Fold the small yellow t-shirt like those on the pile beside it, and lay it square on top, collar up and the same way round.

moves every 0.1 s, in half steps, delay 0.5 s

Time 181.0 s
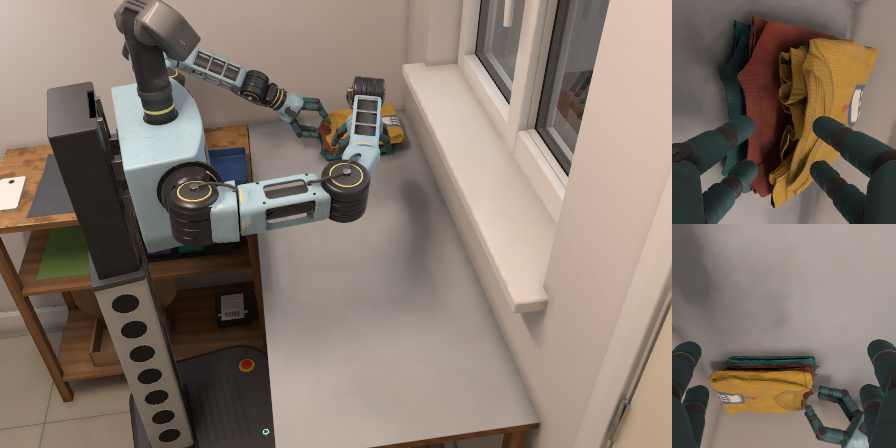C541 R511741598495591542401500487112t518434631i519566631m481566631r481434631e499701500 L483767667577562511561422512039t519527631i519472631m481472631r481528631e372697659

hold
Li500499500
L502500498
L506500498
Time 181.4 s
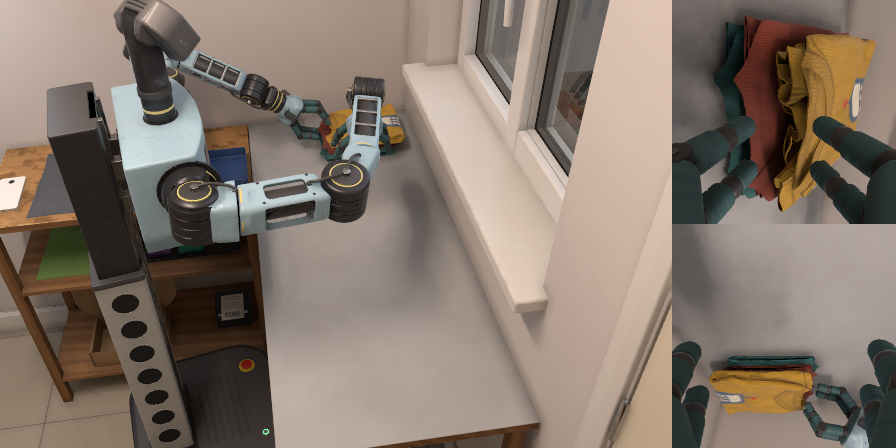C541 R511741598495591542401500487112t518434631i519566631m481566631r481434631e499701500 L483768667578562510561421508039t519527631i519472631m481472631r481528631e373698659

L510500498
L512500498
L514502496
L514502498i500498500
L514500498
L514500498
L514498498
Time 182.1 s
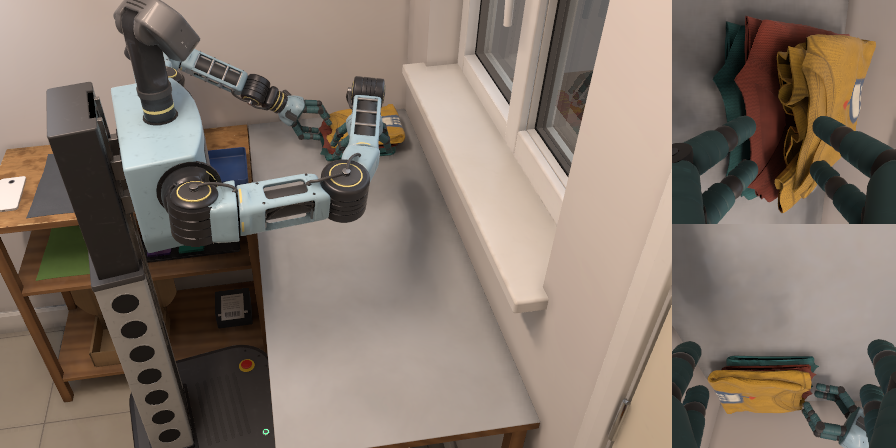C541 R511741598495591542401500487112t518434631i519566631m481566631r481434631e499701501 L485768667578562510561421508039t519527631i519473631m481472631r481528631e374698659

L514498498i500500501m500499500
L514498500
L514498500
L514498500
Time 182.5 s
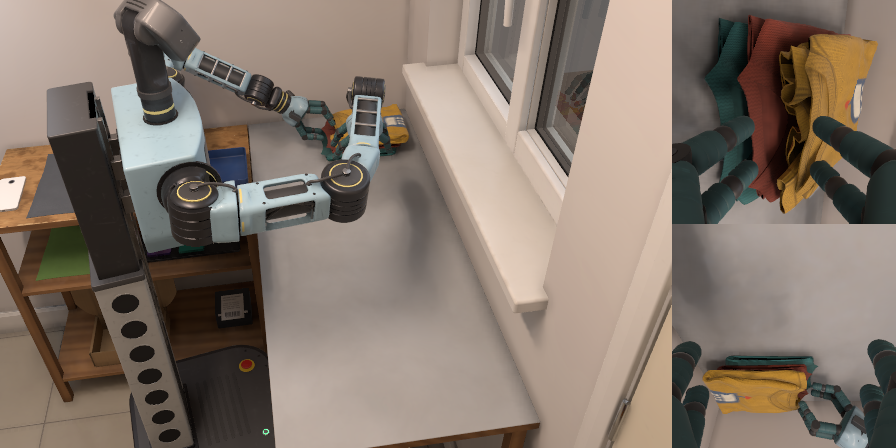C541 R511741598495591542401500487112t518434631i519566631m481566631r481434631e499701500 L488768667578562510561421508040t519527631i519471631m481473631r481528631e376699660

L514498498
L514500498
L514500498
L514498500i500500499
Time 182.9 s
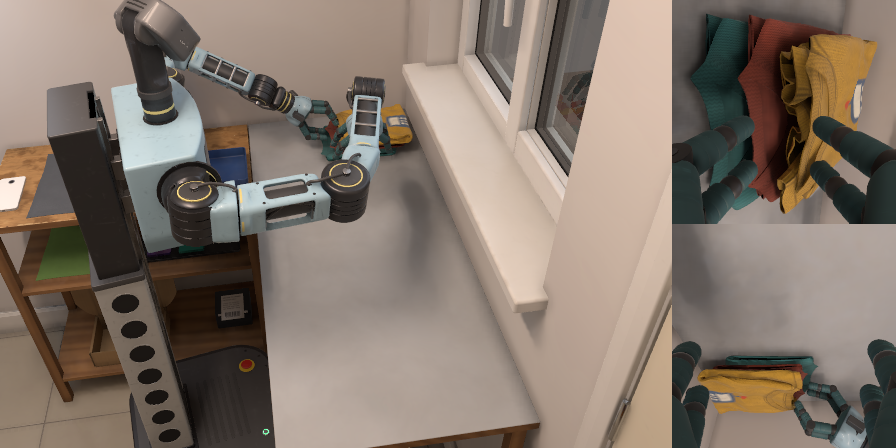C541 R511741598495591542401500487112t518434631i519566631m481566631r481434631e499701500 L490768667578562510561421508040t519527631i519472631m481472631r481528631e379699661

L514498500
L514498500
L514498500
L514498502
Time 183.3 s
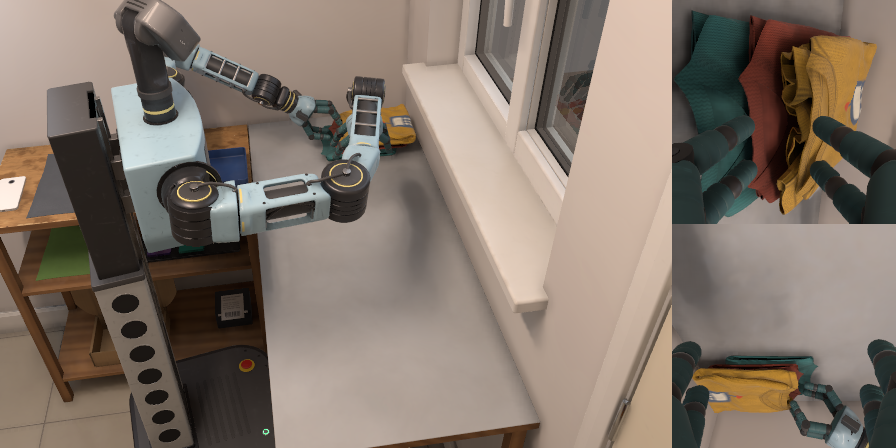C541 R511741598495591542401500487112t518434631i519566631m481566631r481434631e499701500 L492769667578562510561421508039t519527631i519472632m481472631r481528631e381700661

L514498502
L514498500
L512498500m500501500
hold
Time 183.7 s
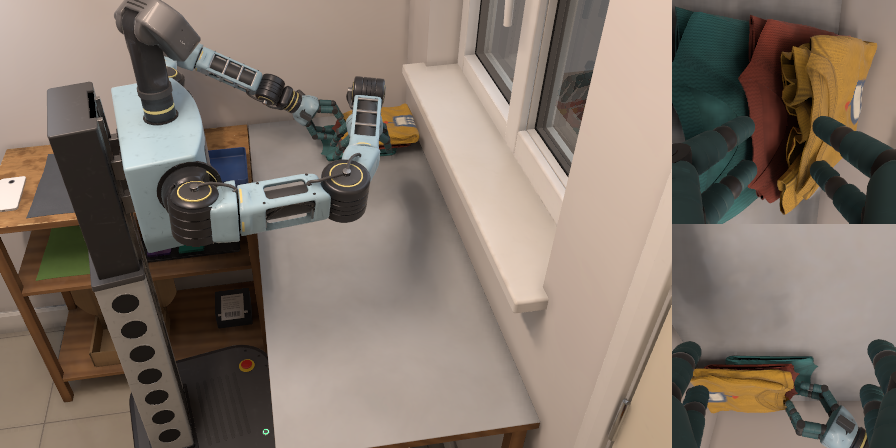C541 R511741598495591542401500487112t518434631i519566631m481566631r481434631e499701500 L495769667578562510561421508040t519527631i519472631m481472631r481528631e383700662

hold
hold
hold
L496496496
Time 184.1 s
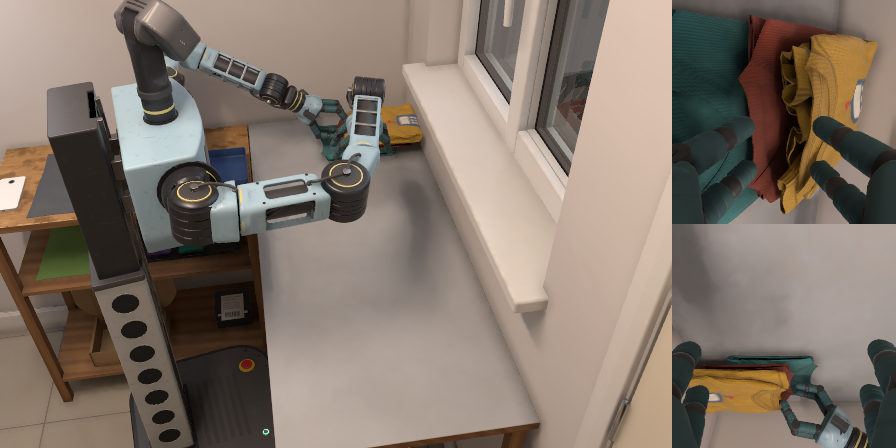C541 R511741598495591542401500487112t518434631i519566631m481566631r481434631e499701500 L497769668578562510561421508040t519527631i519472631m481472631r481528631e385701662

L492494496
L492490496502502500500
L494486498
L496484498
L500484498
L502484498500500502500
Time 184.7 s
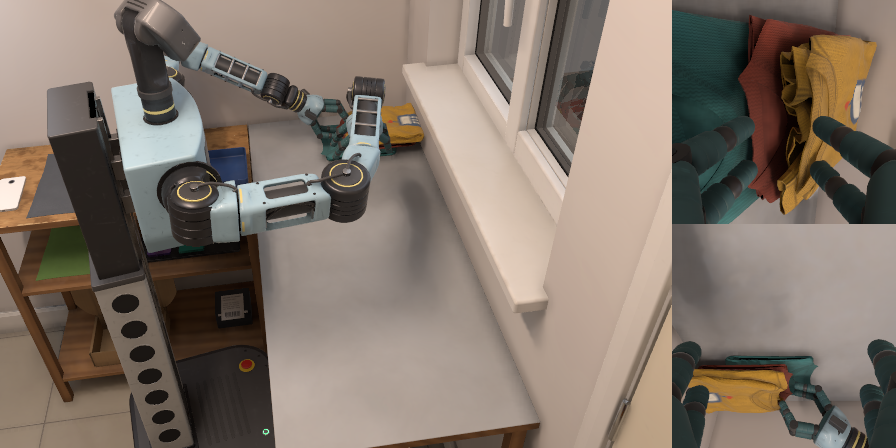C541 R511741598495591542401500487112t518434631i519566631m481566631r481434631e499701500 L497768668578562510561421508040t519527631i519472631m481472631r481528631e385701662

L504484498
L506488498
L508492498500500502500
L510496498
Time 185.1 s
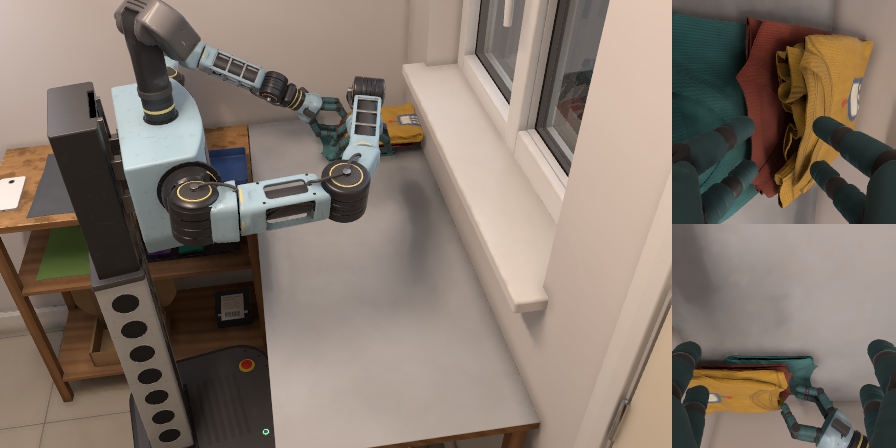C541 R511741598495591542401500487112t518434631i519566631m481566631r481434631e499701500 L497766668578561510561421507040t519527631i519472631m481472631r481528631e384700662

L512496498500500502500
L514496498
L514496500
L514498498
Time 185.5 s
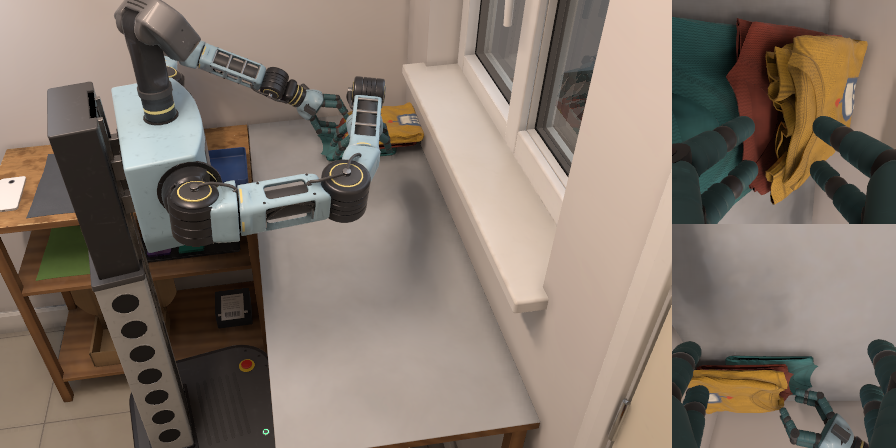C541 R511741598495591542401500487112t518434631i519566631m481566631r481434631e499701500 L498764668577562510562422508040t519527631i519472631m481472631r481528631e384700662

L514498498500500502500
L512498500
L510500500
L508506498
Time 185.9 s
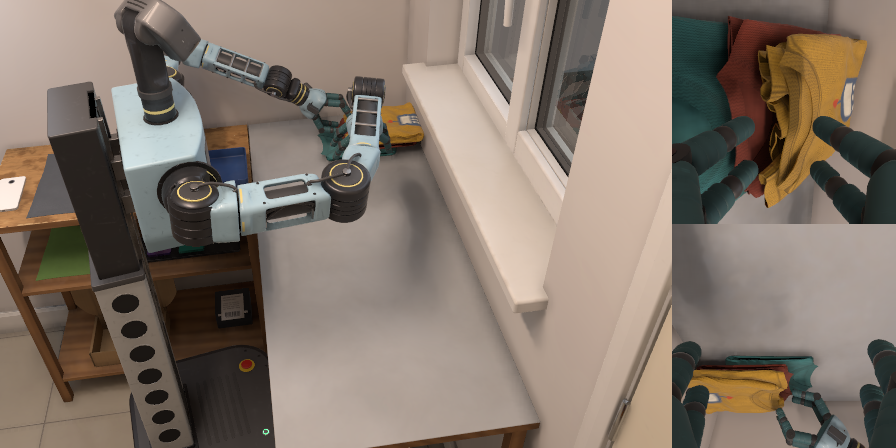C541 R511741598495591542401500487112t518434631i519566631m481566631r481434631e499701500 L500764668577563510563423508040t519527631i519472631m481472631r481528631e386700662

L504508498
hold
hold
hold
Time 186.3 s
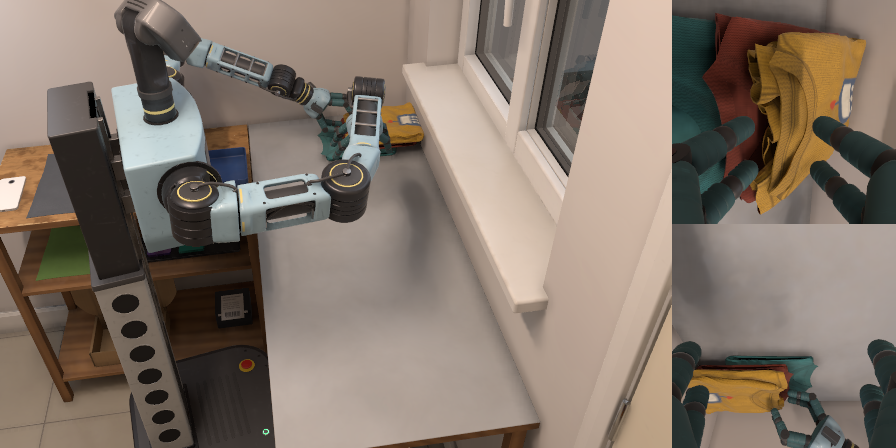C541 R511741598495591542401500487112t518434631i519566631m481566631r481434631e499701500 L502764669576564510563423508040t519527631i519472631m481472631r481528631e389701663

hold
hold
L498500496e508496502
L498502496e508494502
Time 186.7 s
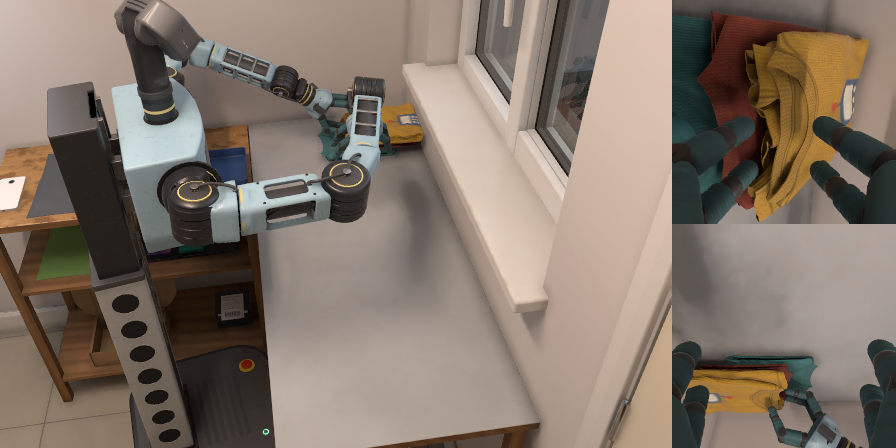C541 R511741598495591542401500487112t518434631i519566631m481566631r481434631e499701500 L503765669576564510563423508040t519527631i519472631m481472631r481528631e390701663

L498504498
L498504498m500499500
L500504498
L500504496
L498504496
L498504498
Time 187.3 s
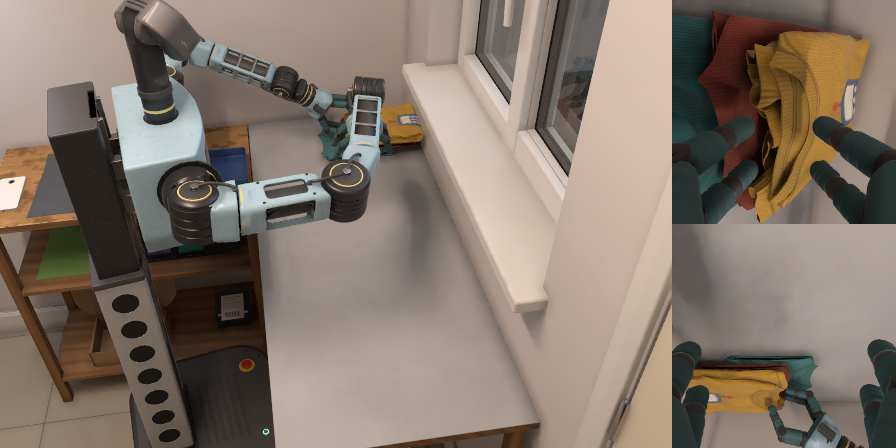C541 R511741598495591542401500487112t518434631i519566631m481566631r481434631e499700500 L503766669576564510563423508040t519527631i519472631m481472631r481528631e390700663

L498504498
L498506498
L498506498i500500501
L498506498
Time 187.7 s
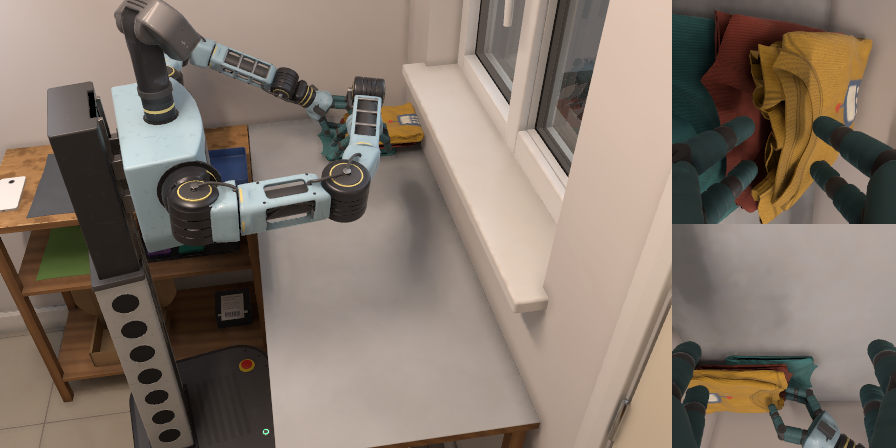C541 R511741598495591542401500487112t518434631i519566631m481566631r481434631e499700500 L503767669576564510563423508040t519527631i519472631m481472631r481528631e391700663

L500498498
Li500498501
Li500497501m500497501
hold
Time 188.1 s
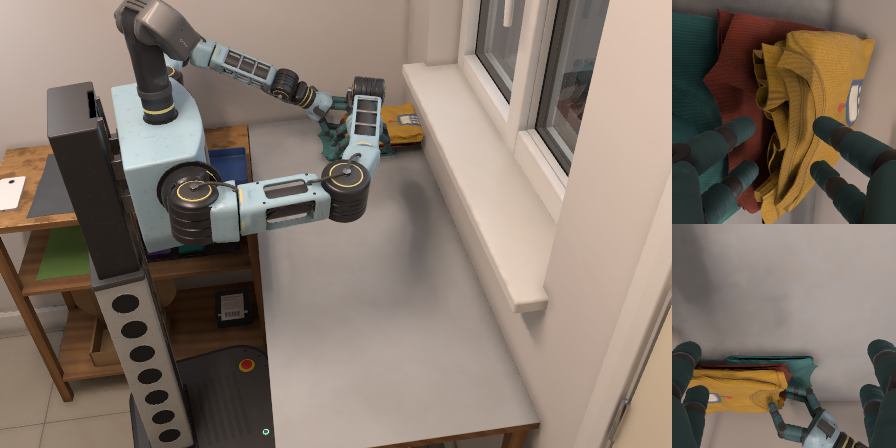C541 R511741598495591542401500487112t518434631i519566631m481566631r481434631e499700500 L503767668576564510563423508039t519527631i519473630m481473631r481528631e391700663

L498498498m500498500
Li500498500m500498500
hold
hold
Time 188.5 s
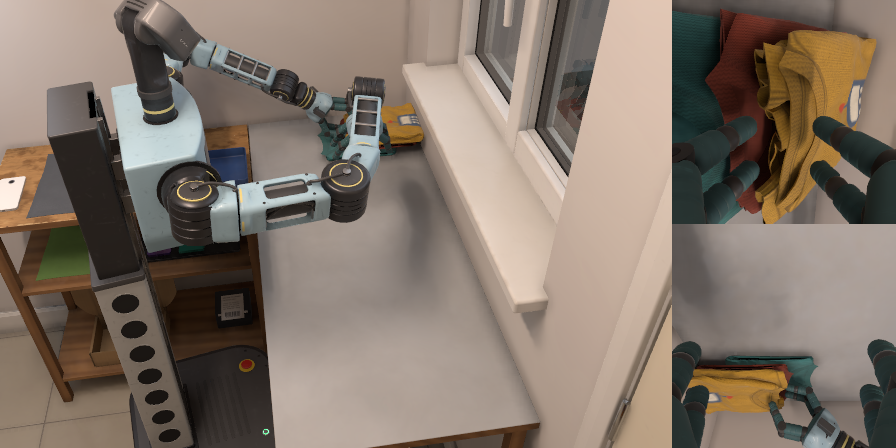C541 R511741598494591542401500487112t518434631i519566631m481566631r481434631e499700500 L503768668576564510564423508039t519527631i519473631m481472631r481528631e391701663

L498500498
hold
Li500498500
L496500498
L494500496
L492500496
L490500496i500497500m500497501
L490500496
L490500496
L490500496i500497500
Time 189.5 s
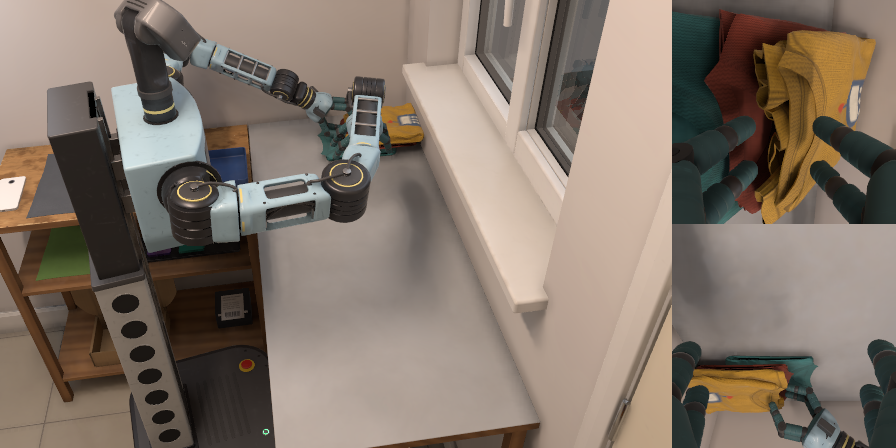C541 R511741598495591542401500487112t518434631i519566631m481566631r481434631e499700500 L503768669576564510563423508039t519527631i519472631m481472631r481528631e391701663

L490500498
L490500498
L490500498m500496500
hold
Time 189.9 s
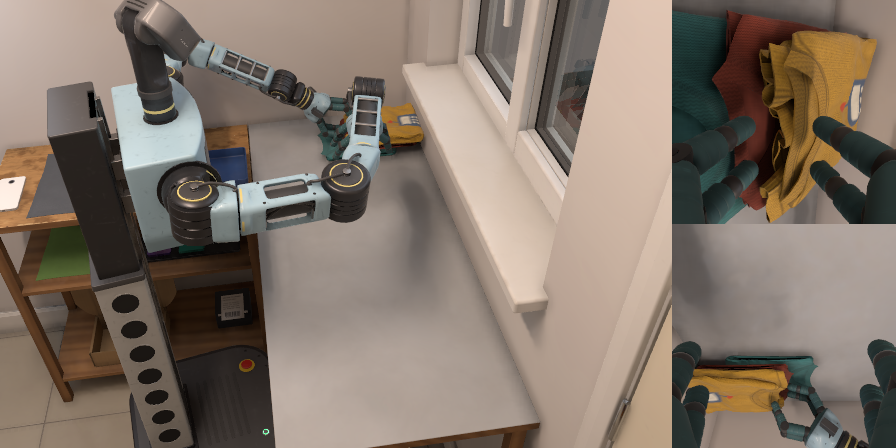C541 R511741598495591542401500487112t518434631i519566631m481566631r481434631e499700500 L501768668576564510563423508039t519527631i519472631m481473631r481528631e390700663

L496498496
hold
hold
hold
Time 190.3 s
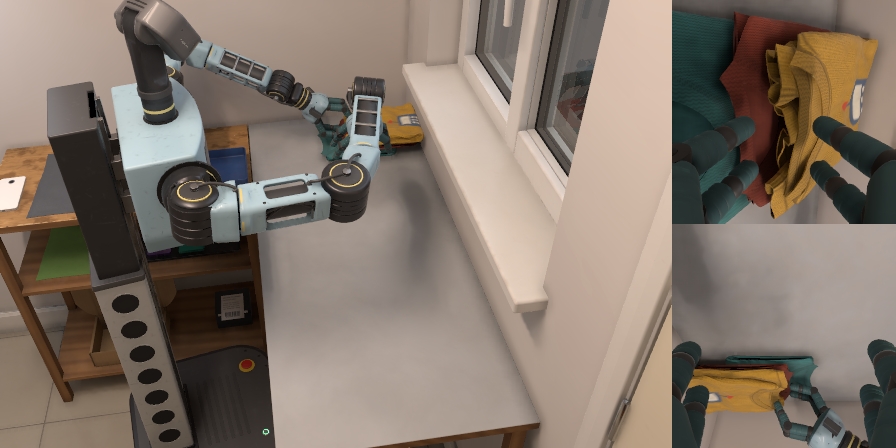C541 R511741598495591542401500487112t518434631i519566631m481566631r481434631e499700500 L500768668576564510563423508039t519527631i519472631m481473631r481528631e388700663

hold
Lt500497500i500500501m500499501r500497500
L498496498500500502500t500488500i500511501m500511501r500488500
L494494498500500504500i500511500m500512500r500488500
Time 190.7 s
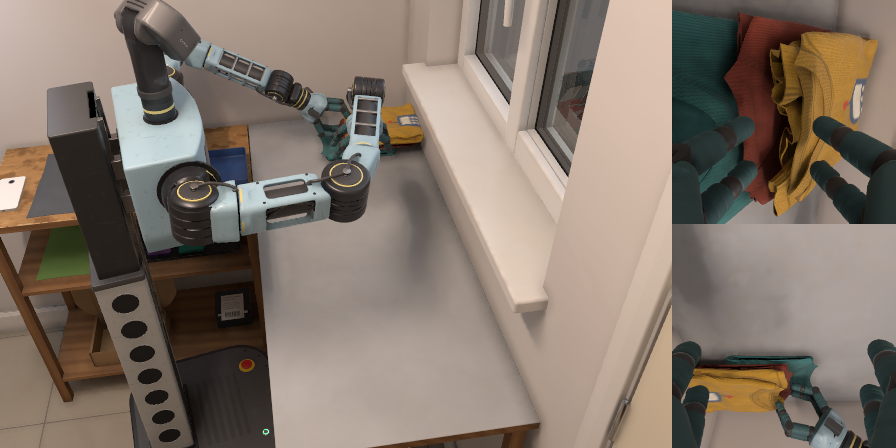C541 R511741598495591542401500487112t518434631i519566631m481566631r481434631e499700500 L499768668576564510564423508040t519527631i519471631m481472631r481528631e388700663

L494492498500498508500t500494500i500512500m500512500r500494500
L492490498500498510500t500497500i500506500r500495500
L492492498498498514500t500497499i500504499m500504499r500495499
L492494496498500516500t500498500i500502500m500501500r500498500
L492496496498500518500r500499500
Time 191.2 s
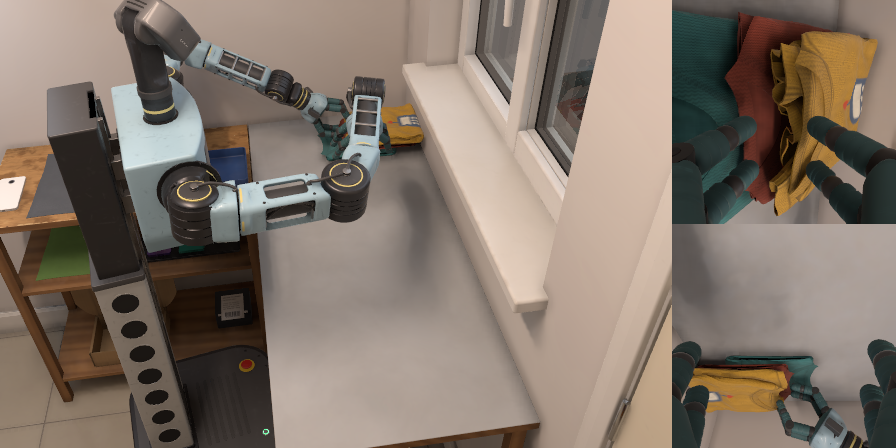C541 R511741598495591542401500487112t518434631i519566631m481566631r481434631e499700500 L499768668576565510564424508024t519518631i519478632m481478632r481520631e388700663

L492498496498500520500
L494502496496500522500
L496504496496500522500
L496506496498500522500
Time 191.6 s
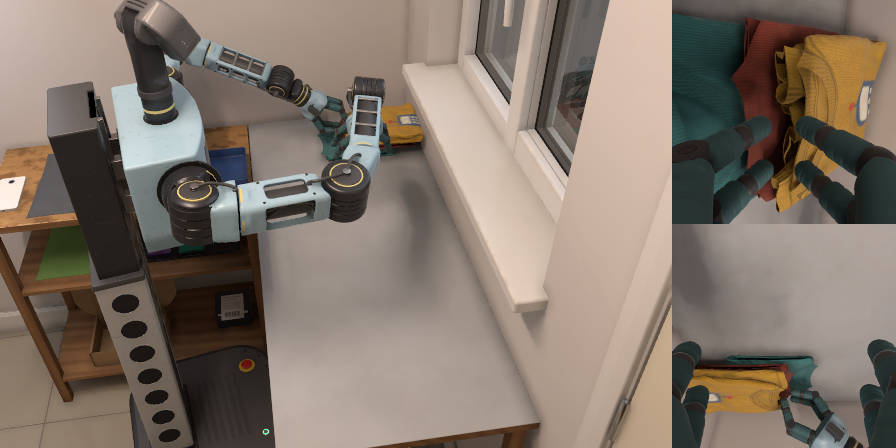C541 R511741598495591542401500487112t518434631i519566631m481566631r481434631e499700500 L498767668570570510570429509014t519515631i519484631m481485631r481515631e388700663

L496506498498500522500
L498506498498500522500
L498506498498500520500
L500506496498500518500
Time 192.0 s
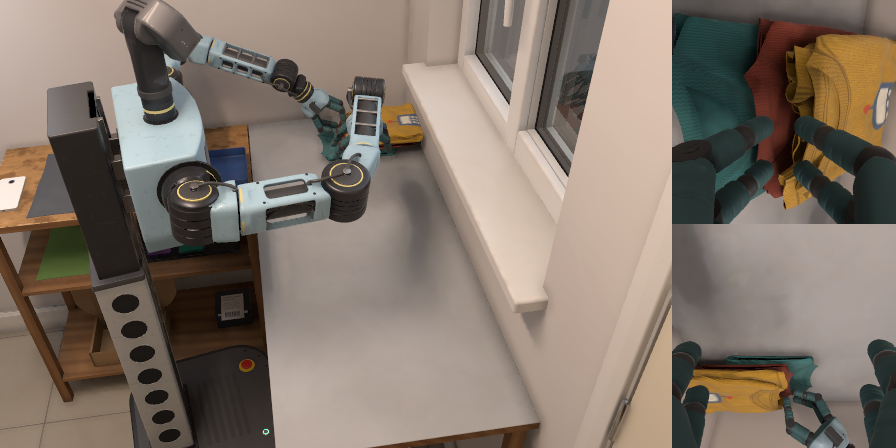C541 R511741598495591542401500487112t518434631i519566631m481566631r481434631e499700500 L497767668561578508578438510014t519515631i519485631m481484631r481515631e390699663

L500506496498500516500
L500506496498500514500
L498506498498500512500
L498504498
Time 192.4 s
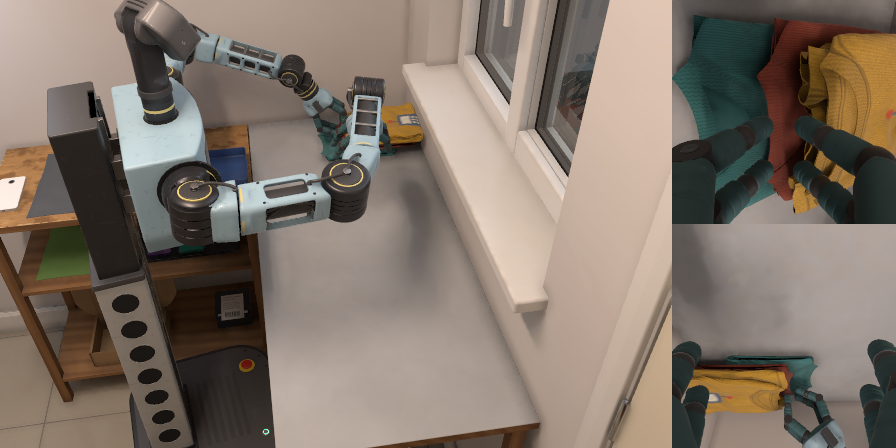C541 R511741598495591542401500487112t518434631i519566631m481566631r481434631e499700500 L496769668550586507586450511014t519515631i519485631m481484632r481515631e395699663

hold
hold
hold
L500500498
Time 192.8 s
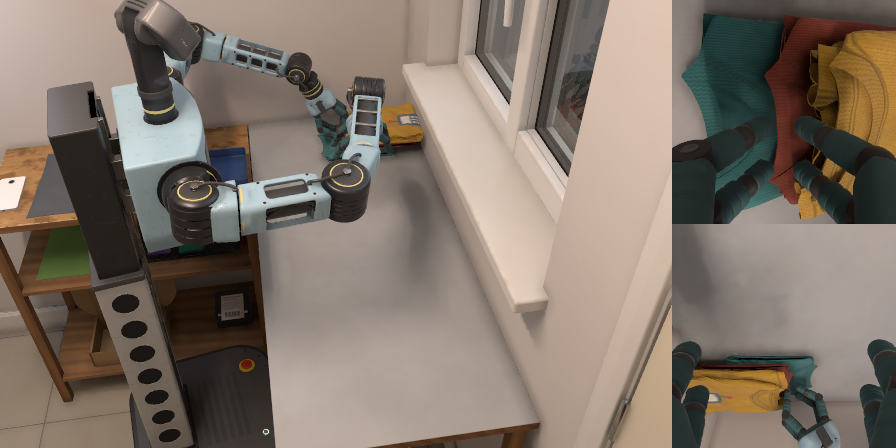C541 R511741598495591542401500487112t518434631i519566631m481566631r481434631e499700500 L496771668543590506589457512014t519515631i519485631m481484632r481515631e399699663

L500502498
L500504498
L498506498
L498506498
L498506498
L498506496
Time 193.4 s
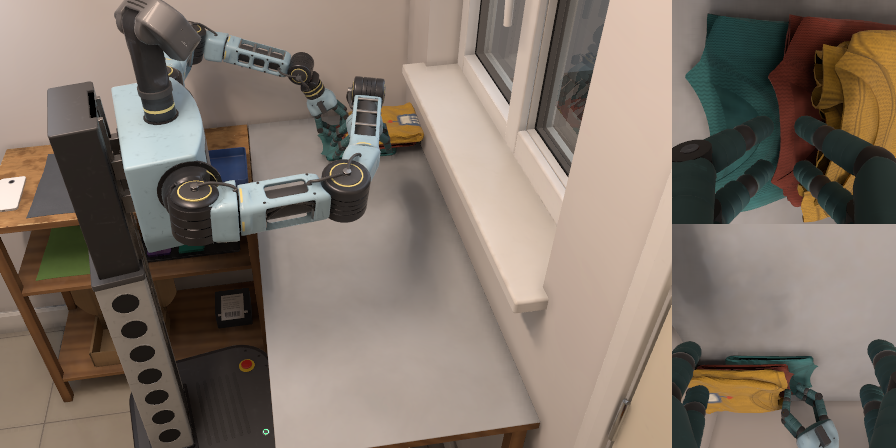C541 R511741598495591542401500487112t518434631i519566631m481566631r481434631e499700500 L496771668542591506590458512014t519515631i519485631m481484632r481515631e399699663

L498506496
L498506498
L498506498
L498506498
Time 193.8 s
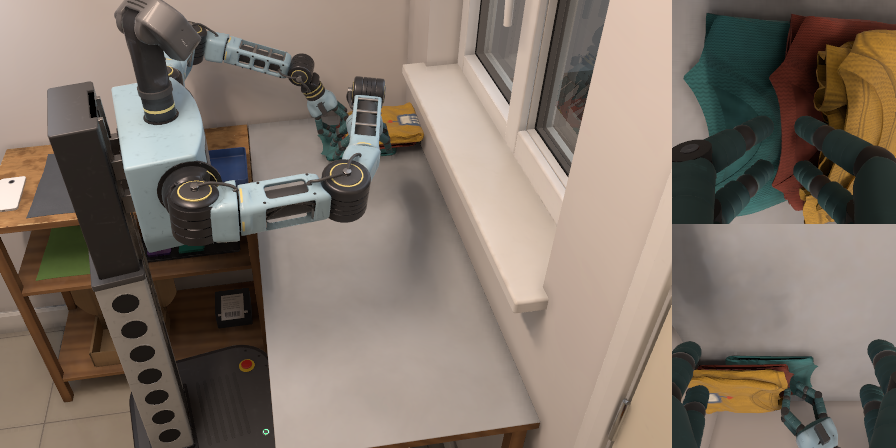C541 R511741598495591542401500487112t518434631i519566631m481566631r481434631e499700500 L496772668542591506590457512014t519515631i519485631m481484632r481515631e400699663

L500508498
L500508498
L500498498
hold
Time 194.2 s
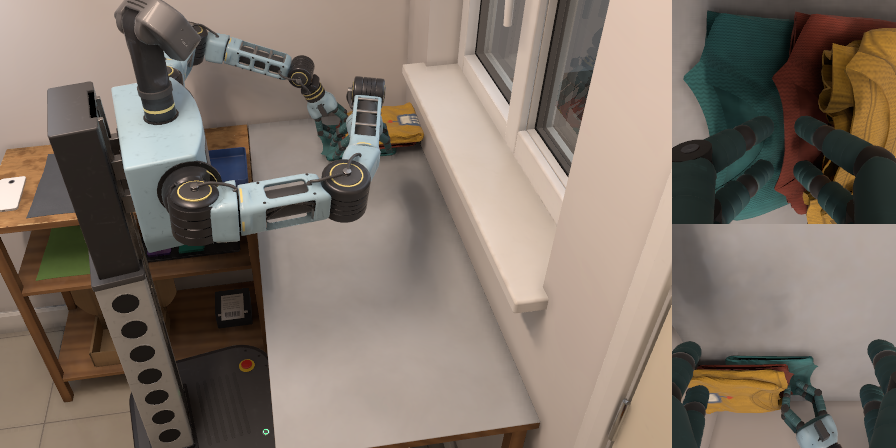C541 R511741598495591542401500487112t518434631i519566631m481566631r481434631e499700500 L496774668542590506590457512014t519515631i519485631m481484632r481515631e400700663

L498494498
hold
L498496498
hold
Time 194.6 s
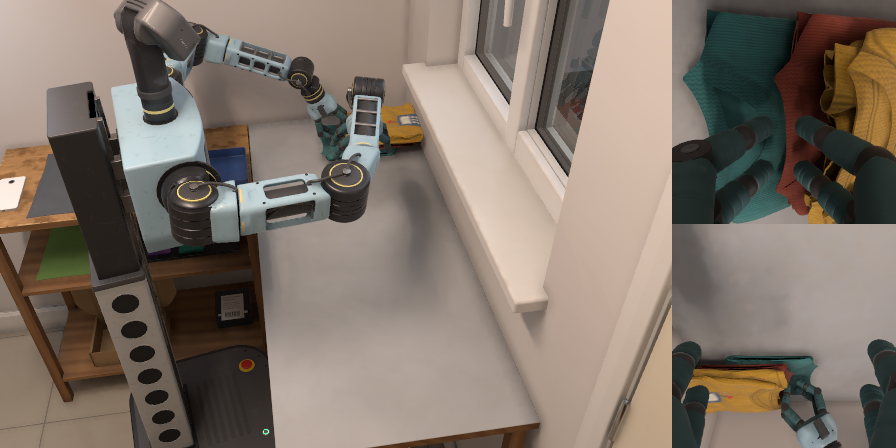C541 R511741598495591542401500487112t518434631i519566631m481566631r481434631e499700501 L496774668542590506590457512014t519515631i519485631m481484632r481515631e400700663

hold
hold
hold
L498500498
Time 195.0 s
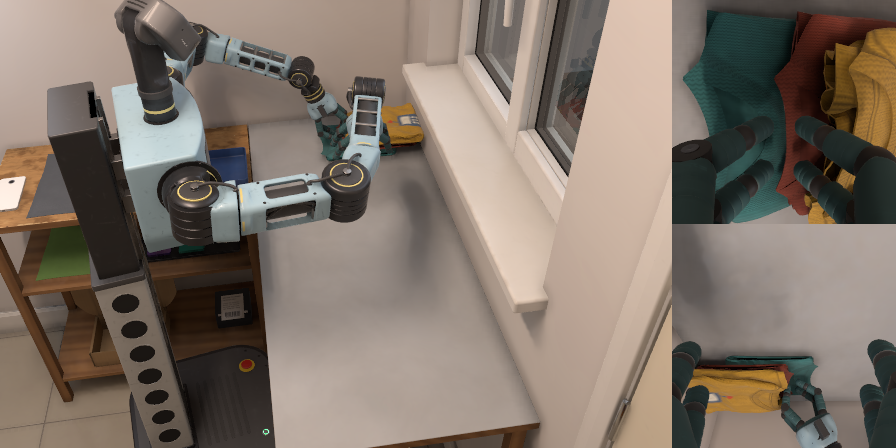C541 R511741598495591542401500487112t518434631i519566631m481566631r481434631e499700500 L496774668542591506590457512014t519515631i519485631m481484632r481515631e400700663

L498502498
L498504498
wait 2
L500502498t499500500
L500502498t499500500
Lt499499499
L498504498
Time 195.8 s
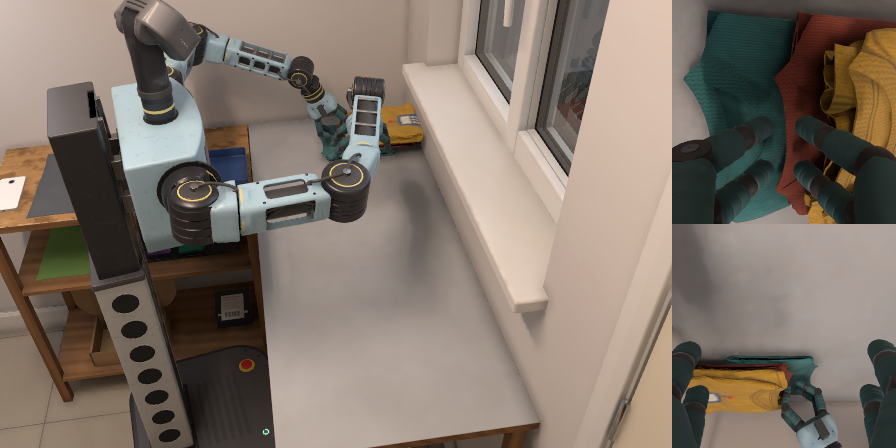C541 R511741598495591542401500487112t518434631i519566631m481566631r481434631e499700500 L496774668542590506590457512014t519515631i519485631m481484632r481515631e400700663

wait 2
L496502498
L492504498t501500500r500499499
L490504496
L490504496r500498499
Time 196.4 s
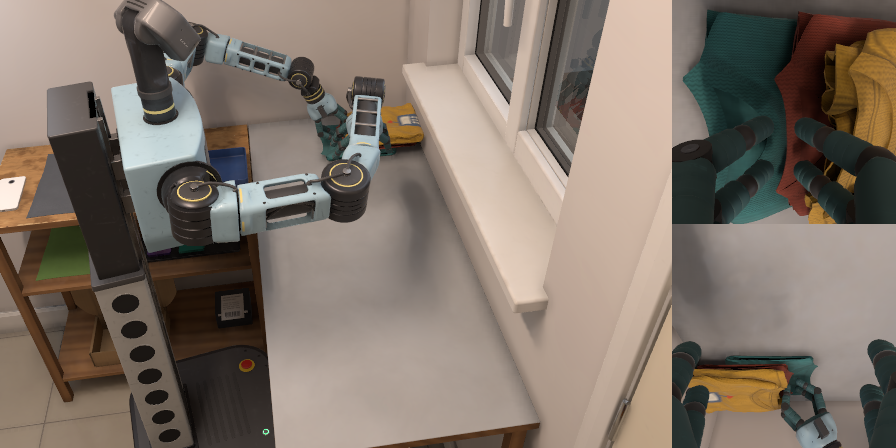C541 R511741598495591542401500487112t518434631i519566631m481566631r481434631e499700500 L496774668542590506590457512014t518515631i519485631m481484632r481516631e400700663

L490502496
L490502498t500498500r500497500
L490504498
L492504498t500497500
Lr500496499
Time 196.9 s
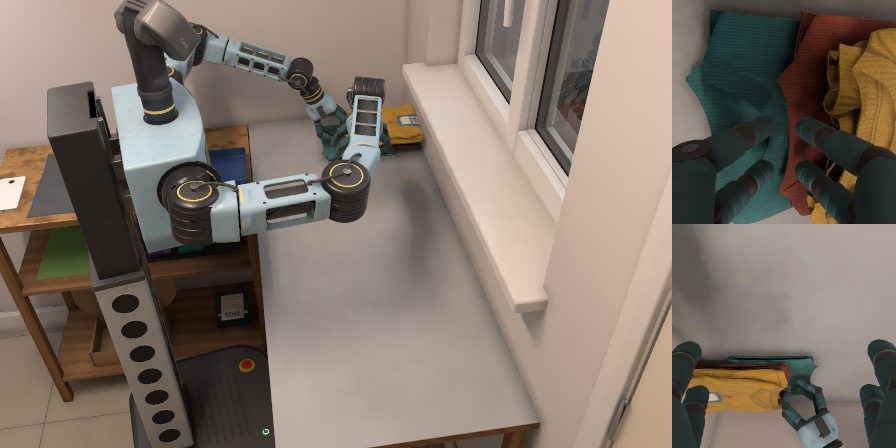C541 R511741598495591542401500487112t518434631i519566631m481566631r481434631e499700500 L495775667543590506589457512015t519516631i519485631m481484632r481516631e399700663

Lr500495499
Lt500496499
hold
Lt500496499
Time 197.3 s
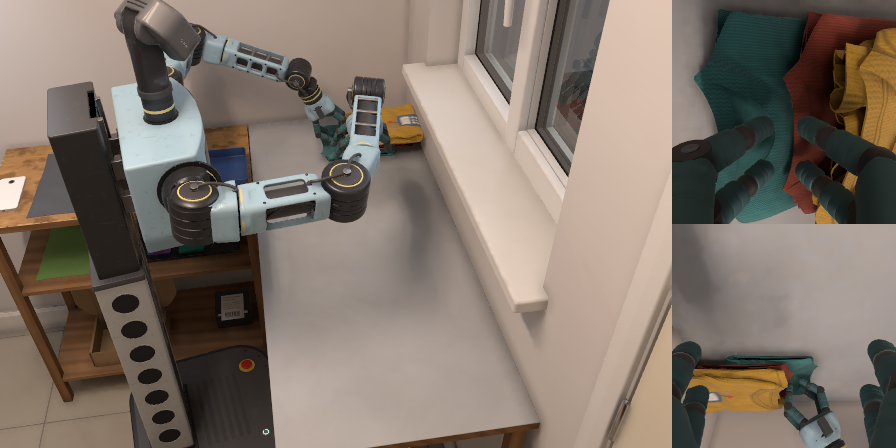C541 R511741598495591542401500487112t518434631i519566631m481566631r481434631e499700500 L494775667543590506589457512016t519517631i519485631m481484632r481517632e398700663

L498498498500500500500t500505499i500492500m500492500r500504499
L496496498t500512499i500487500m500487500r500511499
L496492498502500498500t500514499r500513499
L496486498502500496500t500508500i500489500m500489500r500510500
L496482498502500492500i500492500m500491500r500504500
L498480498502500490500
L498478498502500488500i500499500m500499500
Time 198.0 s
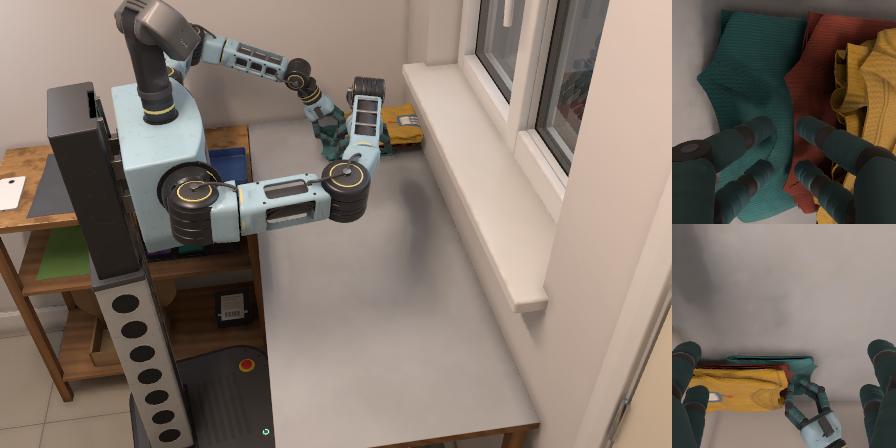C541 R511741598495591542401500487112t518434631i519566631m481566631r481434631e499700501 L494775667543590506589457512024t519520631i519481631m481481631r481519631e398700663

L500480498502500484500i500501500m500502500
L502480500502500482500i500502500
L506480500502500480500
L508482500502500480500
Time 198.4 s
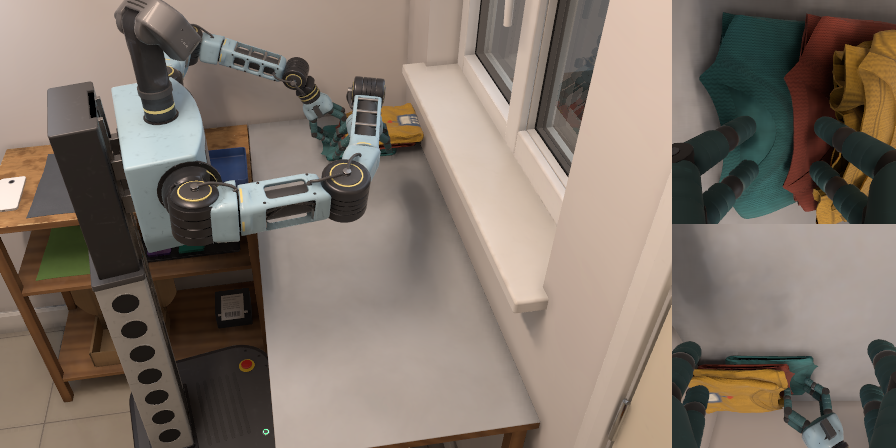C541 R511741598494591542401500487112t518434631i519566631m481566631r481434631e499700500 L494773667545589506588454512042t519529631i519471631m481471631r481528631e395700663

L508486500502500482500
L510490500502500482500
L512492500502500484500
L512494500502500486500
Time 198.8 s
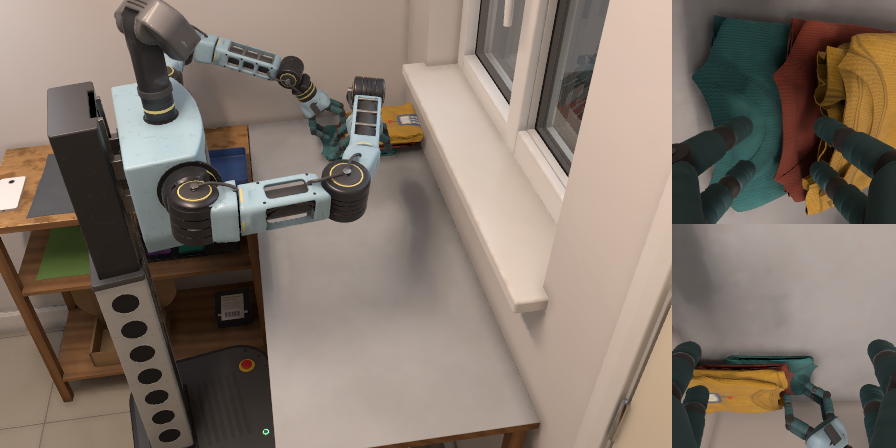C541 R511741598495591542401500487112t518434631i519566631m481566631r481434631e499700500 L494770668553584507584446511041t519528631i519471631m481471631r481528631e391699663

L514496498502500488500
L516498500502500488500
L516498500502500490500
L512500500502500492500
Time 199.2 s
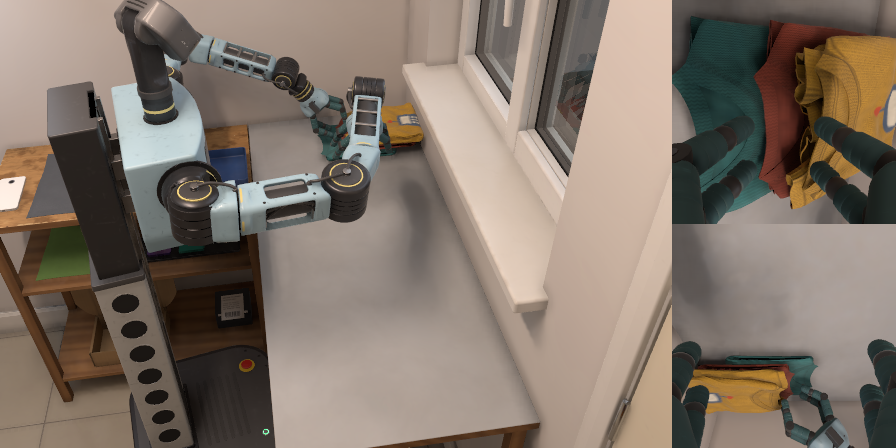C541 R511741598495591542401500487112t518434631i519566631m481566631r481434631e499700500 L496767668563577509577437510041t519528631i519472631m481471631r481528631e389700663

hold
hold
hold
hold
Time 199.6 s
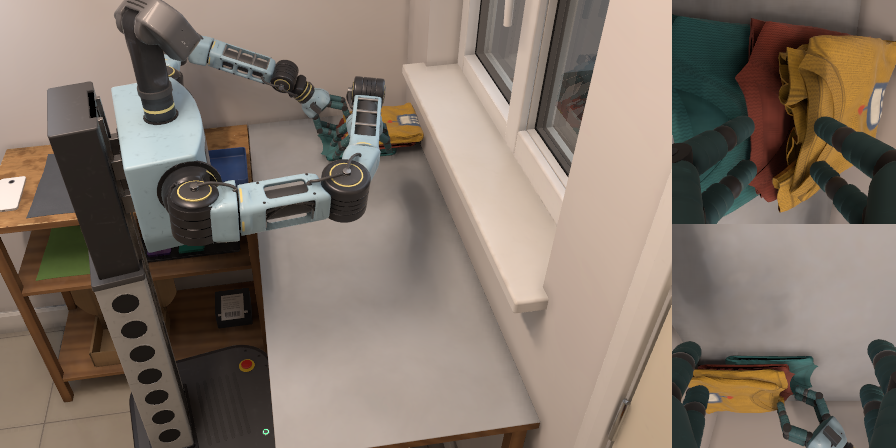C541 R511741598495591542401500487112t518434631i519566631m481566631r481434631e499700500 L499767668567573509573432510041t519528631i519472631m481471631r481528631e390700663

L504498498
L508496498
L512496498
L512496498
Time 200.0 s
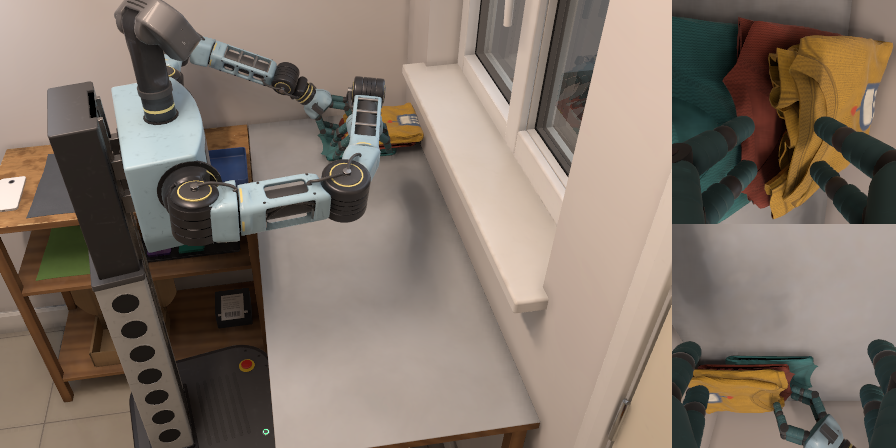C541 R511741598495591542401500487112t518434631i519566631m481566631r481434631e499700500 L500767669569571510571430509041t519528631i519472631m481472631r481528631e390700663

L512498500
L514498500500500498500
L514498500
L514498498
L512498498
